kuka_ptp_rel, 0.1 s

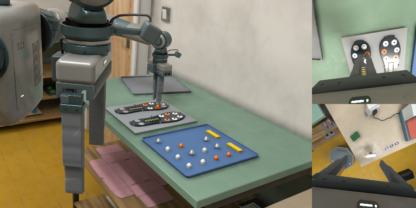R joints 4 125 3 123 -56 78 -152, 393 -455 321, 0 0 -100, 0 -100 0, 128. L joints 68 84 -77 106 -94 83 -123, 469 566 60, 0 0 -100, 57 -82 0, 15. Torso joints 722. Base. Camera 503 -921 595, -2 93 -36, 100 5 7

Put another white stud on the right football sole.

R: PTP_REL {A1 -0.09, A2 0.00, A3 0.03, A4 -0.06, A5 0.00, A6 -0.02, A7 -0.03}
L: PTP_REL {A1 -0.33, A2 0.47, A3 0.02, A4 -0.25, A5 0.13, A6 -0.34, A7 -0.70}
L: GRIP(0.0)
